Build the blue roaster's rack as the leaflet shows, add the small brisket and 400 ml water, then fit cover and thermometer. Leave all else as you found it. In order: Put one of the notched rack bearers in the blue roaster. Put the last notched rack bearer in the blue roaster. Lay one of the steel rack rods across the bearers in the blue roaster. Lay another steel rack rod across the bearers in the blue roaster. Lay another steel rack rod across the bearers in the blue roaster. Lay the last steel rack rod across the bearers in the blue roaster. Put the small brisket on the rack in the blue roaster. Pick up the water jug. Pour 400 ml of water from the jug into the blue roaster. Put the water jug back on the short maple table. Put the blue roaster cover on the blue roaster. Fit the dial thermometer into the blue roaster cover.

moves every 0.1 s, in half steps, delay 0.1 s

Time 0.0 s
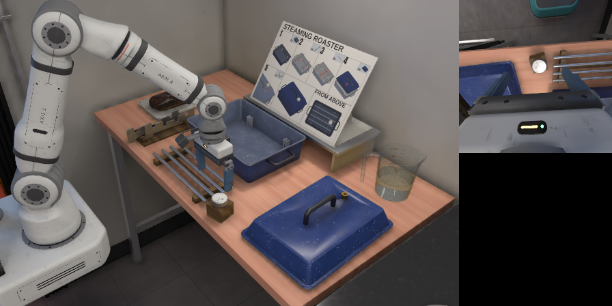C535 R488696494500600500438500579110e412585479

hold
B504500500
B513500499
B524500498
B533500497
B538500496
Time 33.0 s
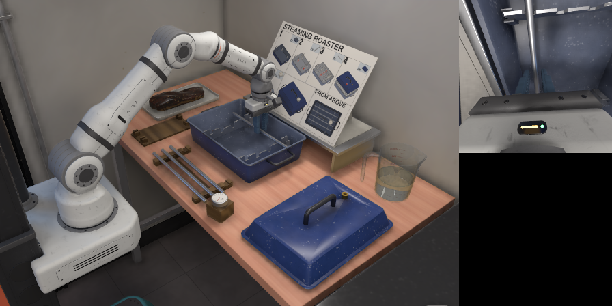C535 R524721595500600500421500439023e461621541

R480414476
R464420456
R450438439
R440460425
R434474419
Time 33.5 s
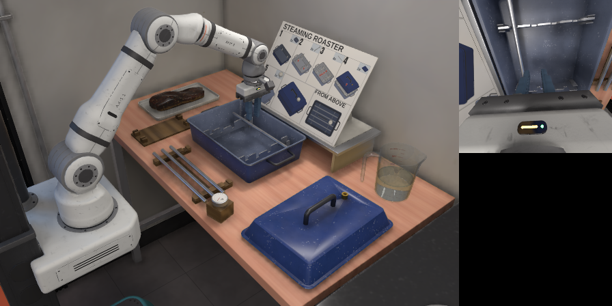C535 R516702585500600500421500439023e452606532

R433482418
R431484419499502502504
R433488418
R433490418500500500504
R431494417
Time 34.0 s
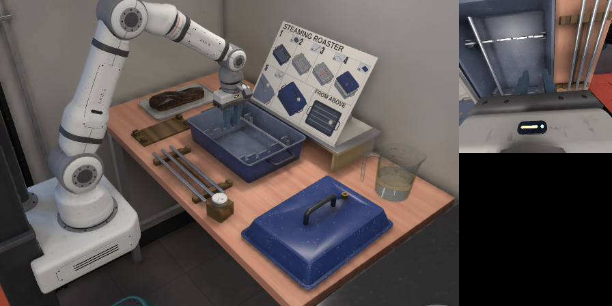C535 R498698563500600500420500439030e436591517

R431496417499500502504
R435498422
R440500428
R450500442
R465500459
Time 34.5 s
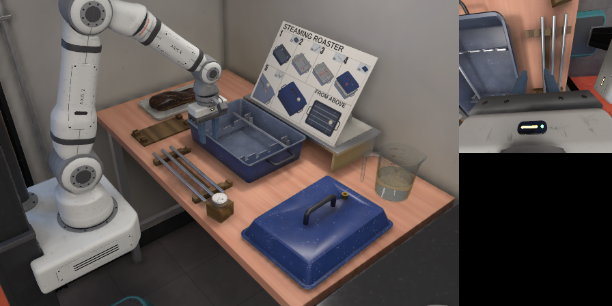C535 R481697542500600500421500439034e420583503

R483500479
hold
hold
hold
hold
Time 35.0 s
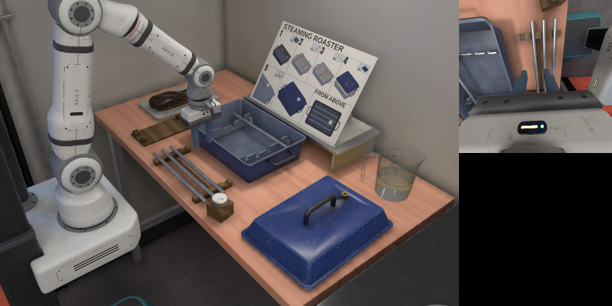C535 R478697538500600500421500439034e416581499

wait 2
R494518508
R486540517500500500494
R479564527
R475576534500500500490
R474582535
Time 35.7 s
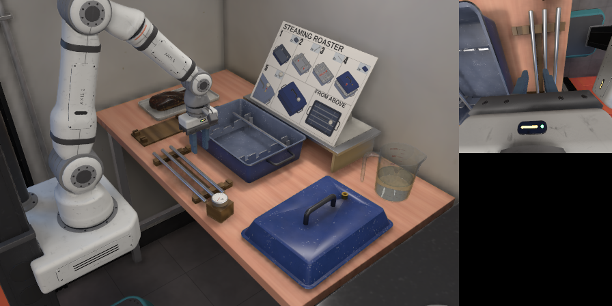C535 R474707543500600500421499439026e420583503

R475580534
R480570523
R488558514
R495548507
R498540503
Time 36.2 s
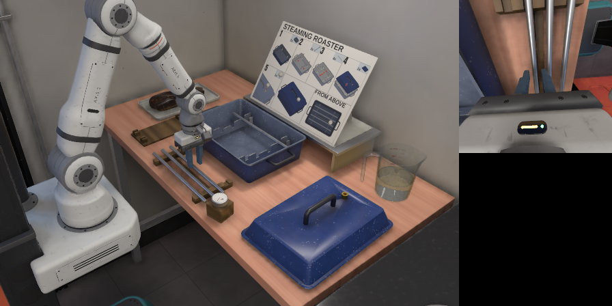C535 R469726549499600500421499439024e430588515

R497522501
R498506499
hold
R500500500501500498476
hold
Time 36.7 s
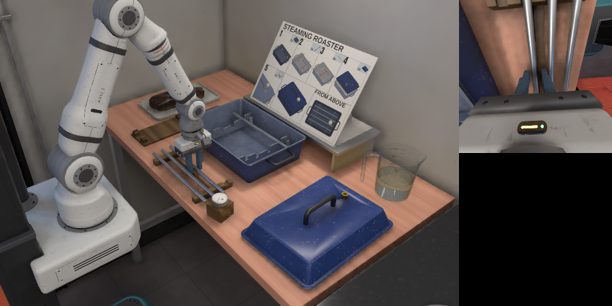C535 R469730549500600500421500439024e434591519

R500498500500500500500
hold
hold
R500500500
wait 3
R500476500
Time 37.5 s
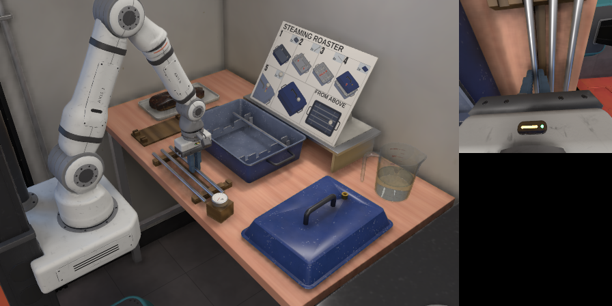C535 R469730549500600500421500439011e434591519

R500448500
R498420499
R503406502
R522406517
R543420537
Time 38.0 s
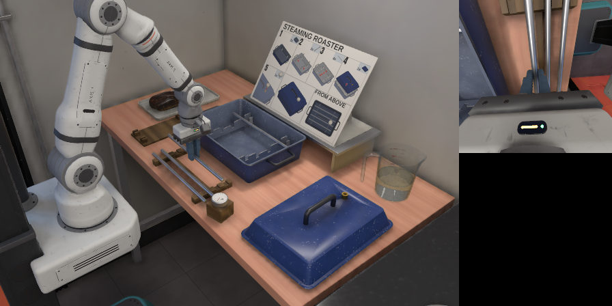C535 R469715549500600500421500439011e424585510

R565454554
R579484566
R584498572
R584500572
R582500571
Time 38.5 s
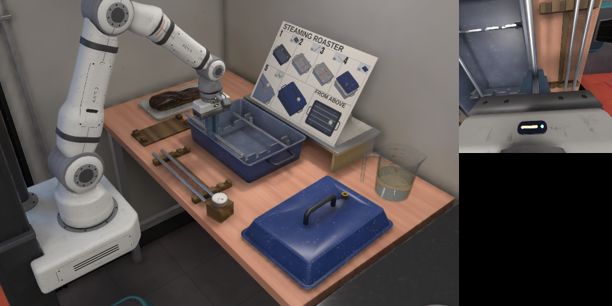C535 R486704564499600500421499439011e430588516

R585502570
R585506570
R580516567
R564542556501498498500
R548564540
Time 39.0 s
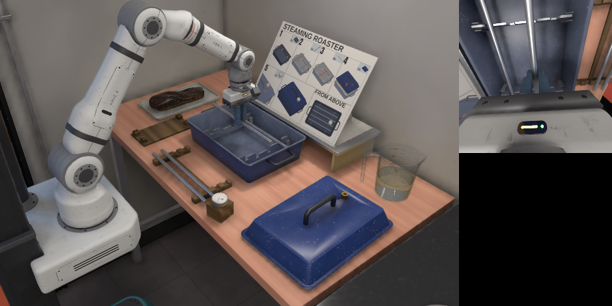C535 R508706582499600500421499439011e447602529

R524566521
R508552506
R500528500
hold
hold
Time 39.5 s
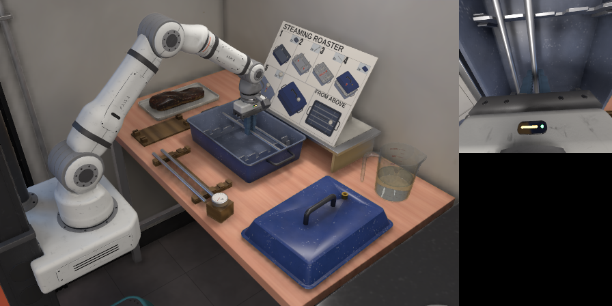C535 R515720588500600500421500439011e455611536

hold
hold
R500510500
R500524500
R500530500
R498526499
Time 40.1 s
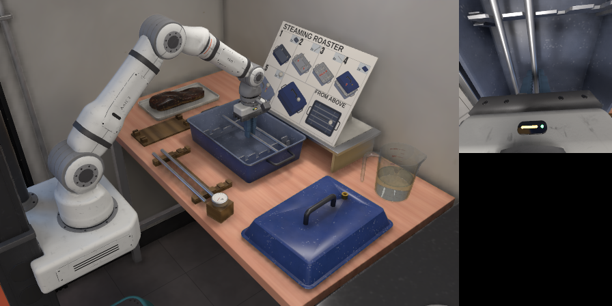C535 R515723588500600500421500439011e455613537

R498514499
hold
R500500500
hold
R500500500500500500512
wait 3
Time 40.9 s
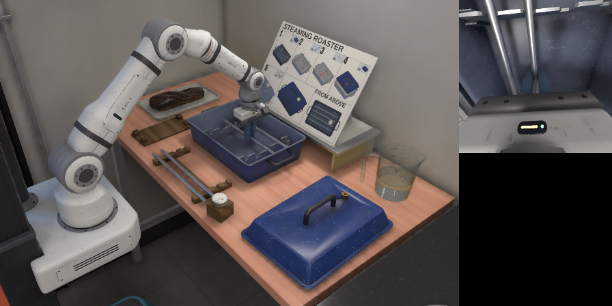C535 R515726588500600500421500439011e457614538

hold
hold
hold
hold
R500478500
R498452499
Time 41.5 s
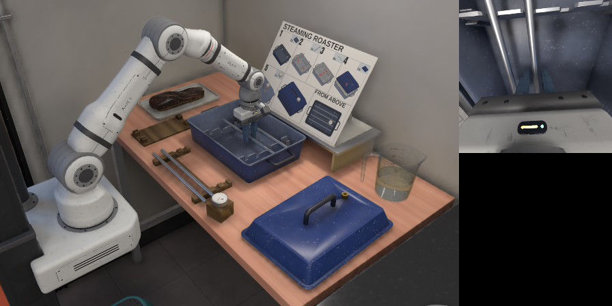C535 R515726588500600500421500439023e457614538

R493424493
R487412484
R473416465
R458428447
R445448431
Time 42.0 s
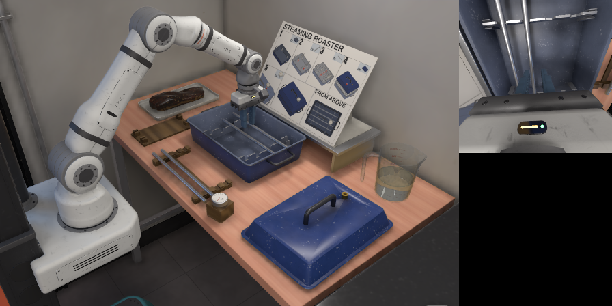C535 R512708584500600500421500439023e449604531

R436466423
R434480419499502502500
R434484419499502502503
R434488419
R433490418500500500507
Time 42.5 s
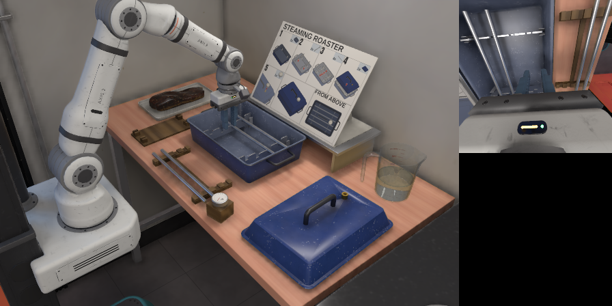C535 R496699564500600500421500439023e434590516

R433494418
R435496417499500502504
R438498421
R440500428
R453500441
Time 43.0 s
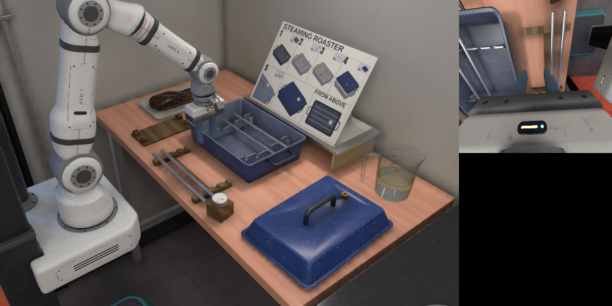C535 R478697543500600501421500439034e417582501

R468500459
R485500480
R495500494498500499503
hold
hold
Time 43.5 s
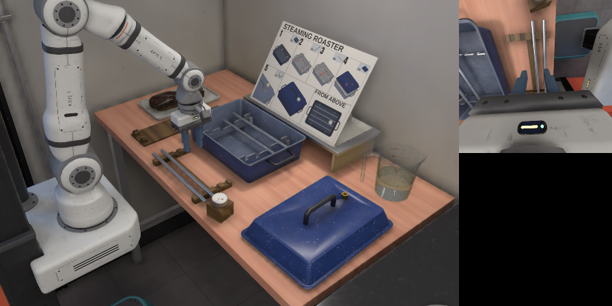C535 R471698533500600500421500439034e409580495

hold
hold
hold
R493518507500500500496
R486540517500500500492
R479562527
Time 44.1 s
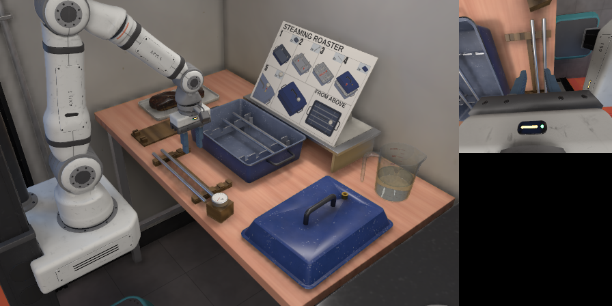C535 R470700534500600500421500439034e410580496

R476576535500500500495
R474582535
R475580534
R479570524
R487558515
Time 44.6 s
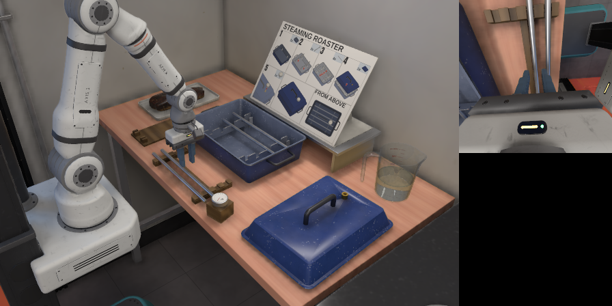C535 R463720543500600499421500439025e422584508

R495546507
R499538502
R500522500
hold
hold
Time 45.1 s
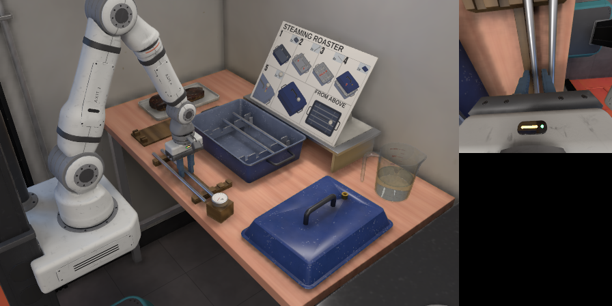C535 R463730544500600500421500439025e430588516

R500500500500500500475
R500500500
hold
hold
hold
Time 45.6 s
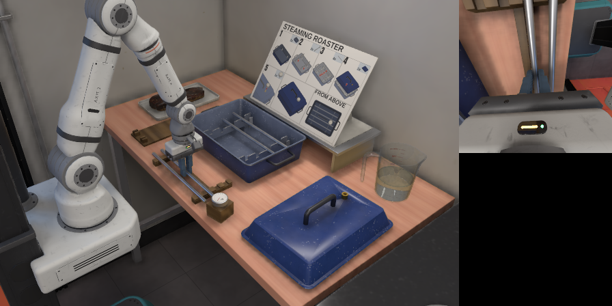C535 R463730544500600500421500439011e430589516

hold
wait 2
R500478500
R500452500
R498424499
R502408501
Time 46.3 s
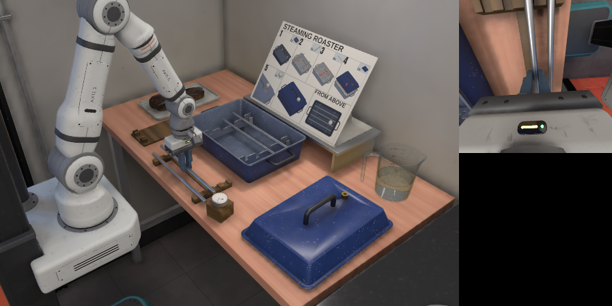C535 R462724544500600500421500439011e427586513

R517406514
R537420530
R558450549
R574480562
R581496570
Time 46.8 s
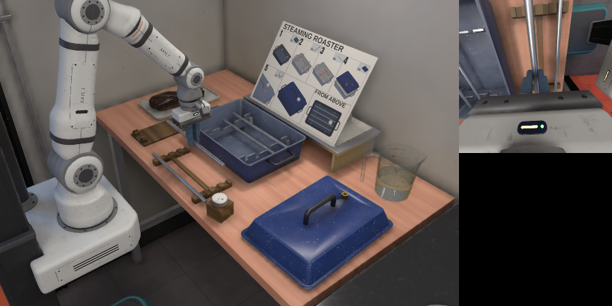C535 R471704552500600500421500439011e418583505

R582500571
R581500570
R582502568
R580508567
R575518563
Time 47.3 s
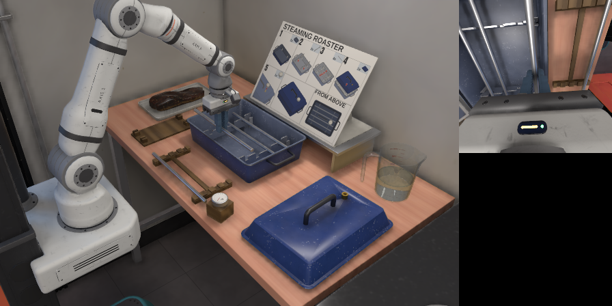C535 R493705570500600499421499439011e434591519

R562544552
R543564537
R521564519
R505550506
R500526500
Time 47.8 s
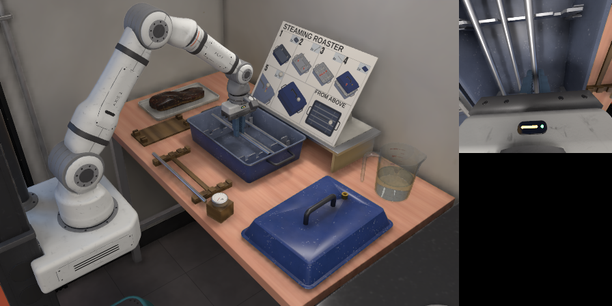C535 R505718580500600500421500439011e448603531

R500508500502498501500
hold
R498498499500500500500
hold
hold
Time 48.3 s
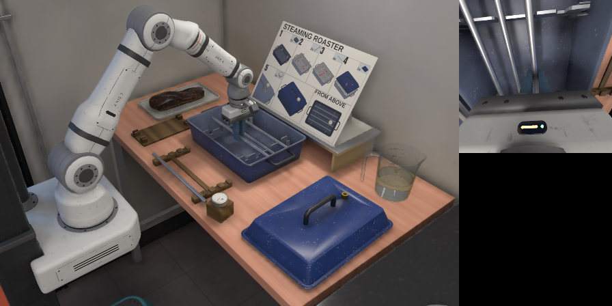C535 R505720580500600500421500439011e449605532

R500510500
R500524500
R500530500
R499526497
R499516497
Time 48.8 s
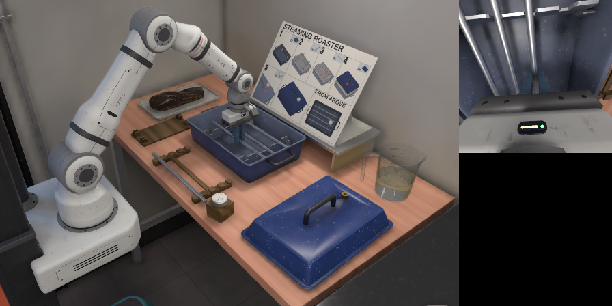C535 R505725581500600500421500439011e451606533

hold
hold
R499498502
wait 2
R500500500500500500512
hold
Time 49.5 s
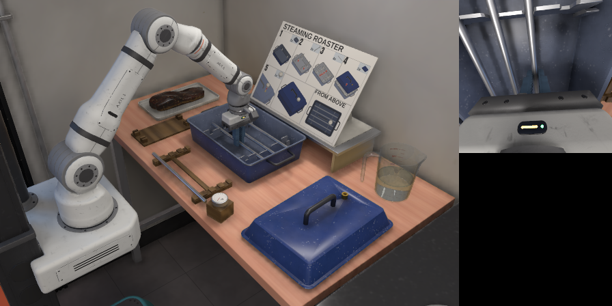C535 R505726580500600500421500439011e451607534

hold
hold
hold
hold
R500474500
R499446497
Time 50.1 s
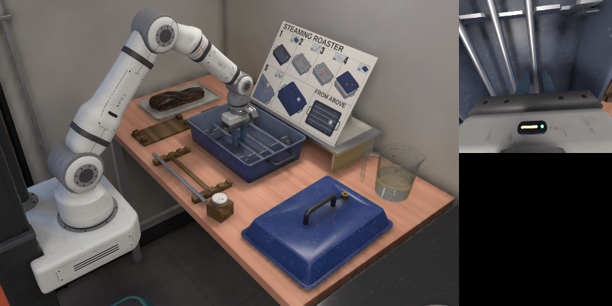C535 R505726580500600500421500439023e451607534

R492418490
R481406478
R464412456
R450430435
R439454419
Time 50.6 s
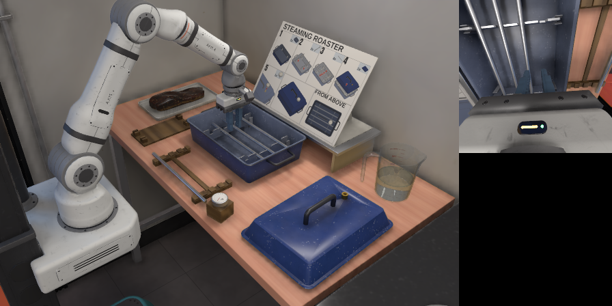C535 R500705574500600500421500439023e442597525

R433470413
R430480411
R428486410499502502506
R428490410
R428494410500500500511
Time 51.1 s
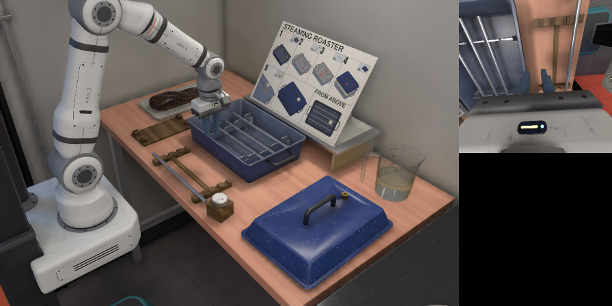C535 R482698551500600500420500439026e424584507

R430496411
R434498416
R449500433
R464502454
R482500476
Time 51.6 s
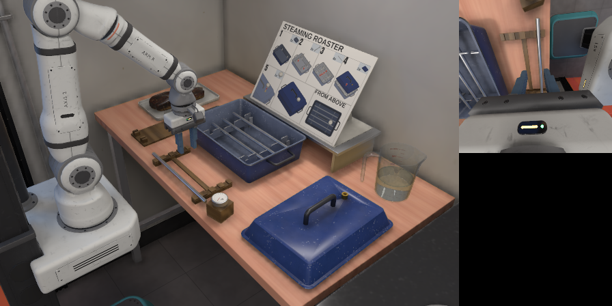C535 R466697530500600501421501439034e405580492

R494500491497500501503
R500500500
hold
hold
hold
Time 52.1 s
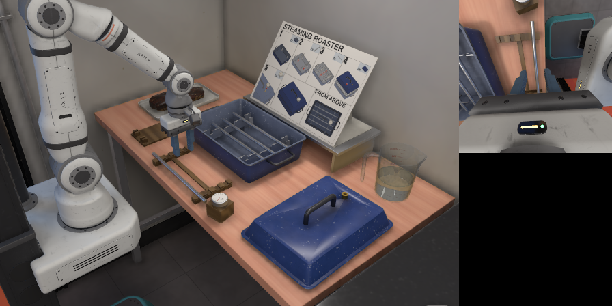C535 R464697528500600500421500439037e403579491

hold
R494518508500500500496
R486540517500500500492
R479562527
R475576534500500500487
R472584537
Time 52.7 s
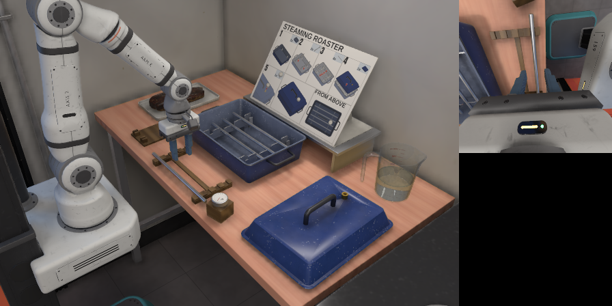C535 R462705531500600500421500439037e408580495

R475582534502500501486
R481570524
R488556514
R495546507
R498538503
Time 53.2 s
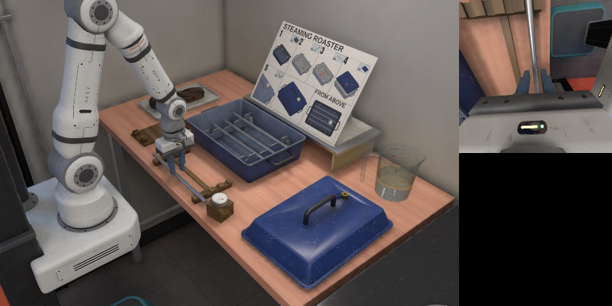C535 R456725539500600500421499439023e423584509

R500522500
hold
R498500499
R500500500500500500477
hold
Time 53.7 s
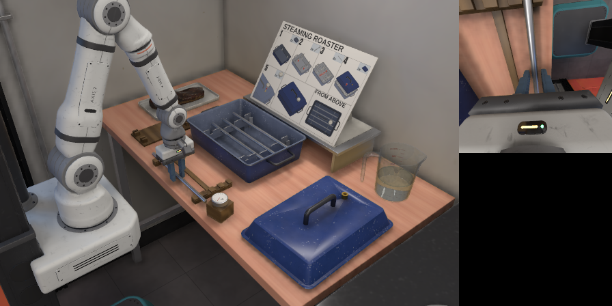C535 R456730539500600500421500439023e427587513

hold
hold
hold
hold
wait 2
R500474500
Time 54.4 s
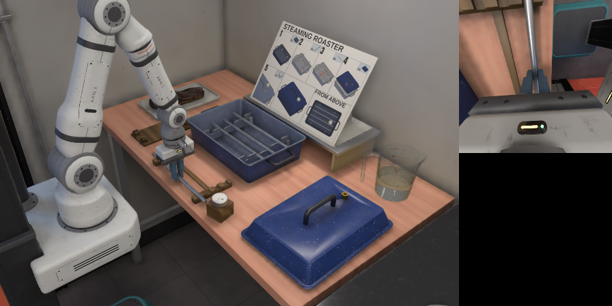C535 R456730539500600500421500439011e427587513

R500446500
R498418499
R503404502
R524406521
R547424542
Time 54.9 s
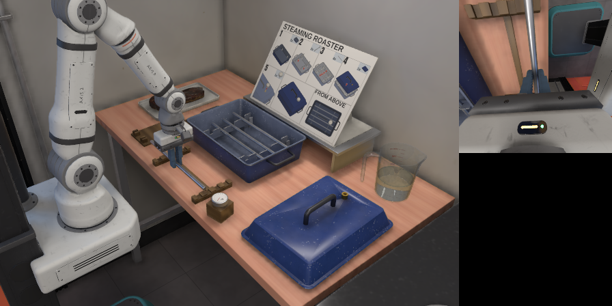C535 R456715539500600500421500439011e414581502

R569456559
R581484570
R587498574
R587502574
R587502574
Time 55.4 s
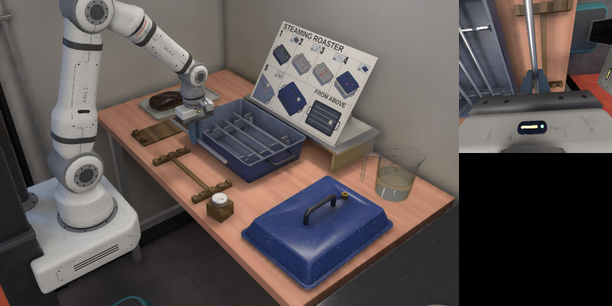C535 R474704554499600500421499439011e421584508

R584506572
R574530562501498498500
R558554549
R534560528501500498500
R512550511
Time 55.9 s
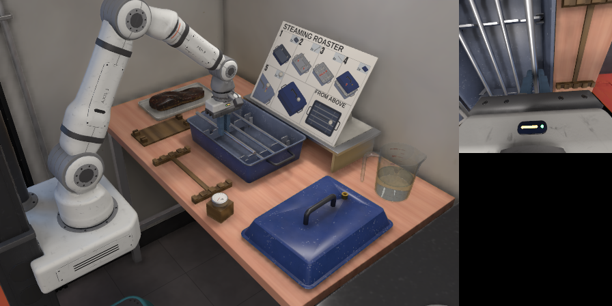C535 R494710572499600500421499438011e439594523

R500528500
hold
hold
hold
R498512499
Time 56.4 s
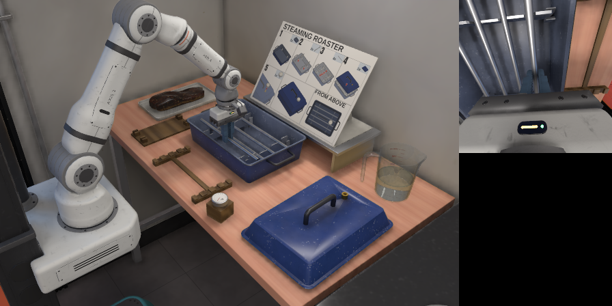C535 R496717573500600500421500439011e442598526

R500524500
R500530500
R500526500
R498516499
hold
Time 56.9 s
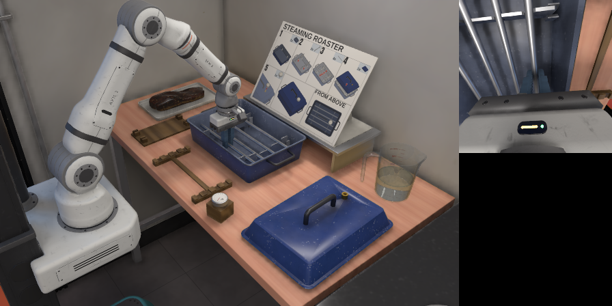C535 R496723573500600500421500439011e445600528

hold
hold
hold
R500498500500500500512
hold
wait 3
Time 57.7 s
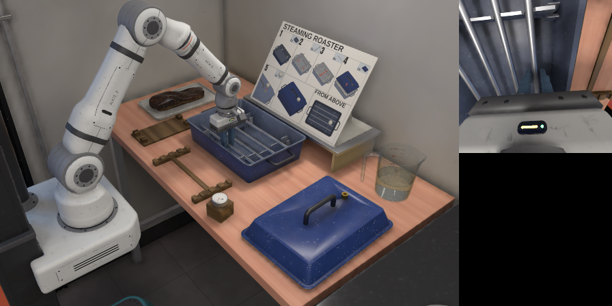C535 R496723573500600500421500439022e445600529

hold
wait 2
R500476500
R499450502500502500503
R491426513500508500500
R480420530500514500511
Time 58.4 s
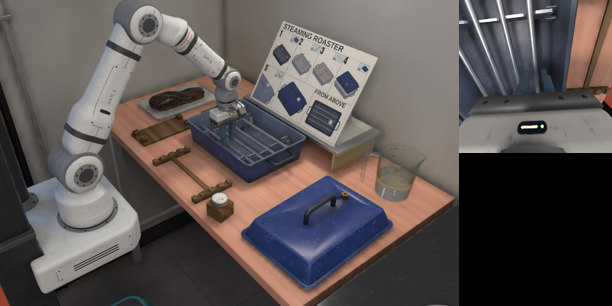C535 R495717573500600500420500440024e443598527

R466438554500524500500
R456464572500534500507
R450484580500538500500
R450490580502538501508
R450490580502538501500
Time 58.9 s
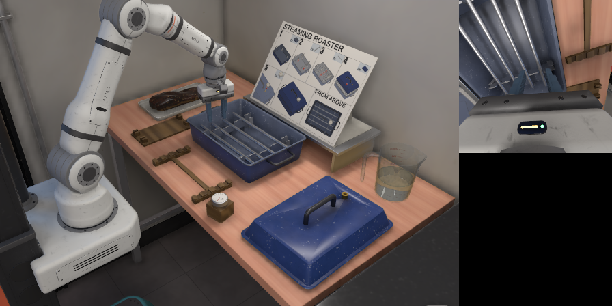C535 R485705590500600500407501463045e435595529

R449490579502538501508
R449492579500538500500
R450490580503538499507
R450490580503538499500
R450490580502540501508
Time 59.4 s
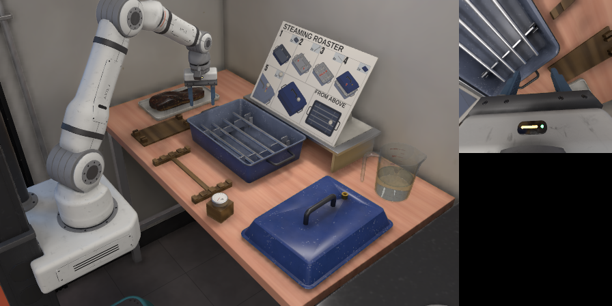C535 R472702611501600501400501497064e430599539

R450492580502540501500
R452490581503538499507
R451490578501538498500
R449490579500538500508
R450492580502538501500
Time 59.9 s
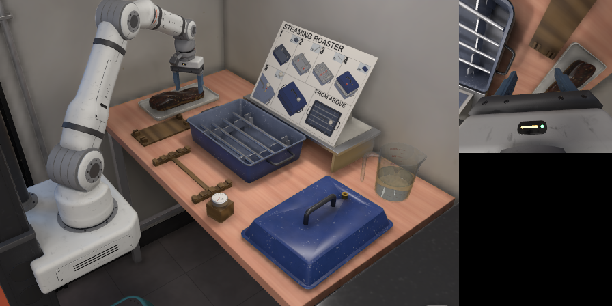C535 R458700632502600502405501533083e425605550

R450490580502538501507
R450490580503538499500
R450490580503538499507
R453492577503538499500
R456492572500534500504
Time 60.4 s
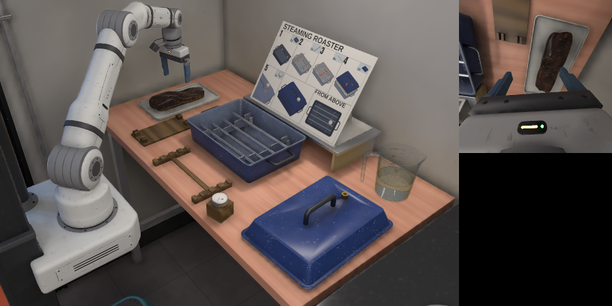C535 R445697654502600502423500563100e420616563

R463494557500528500500
R475496541502520501500
R486496520
hold
R500498500500500500500
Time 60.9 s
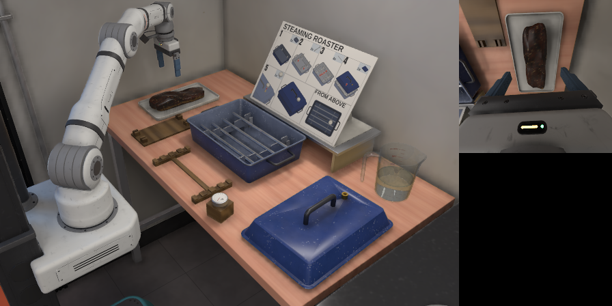C535 R438696665502600502436500577104e417628573

hold
hold
hold
hold
R503522502500502500500
R507548505
